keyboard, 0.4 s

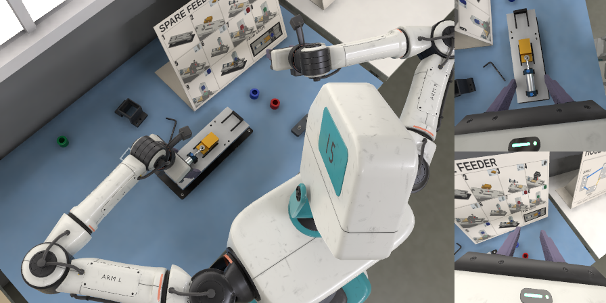R 188 978 701, -14 76 63, 98 0 21, 54. L -70 1124 428, 26 93 27, 72 0 -69, 77. Base. Camera 1197, 4 92 38, 100 -4 0

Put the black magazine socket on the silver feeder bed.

L> a1 r12 x1
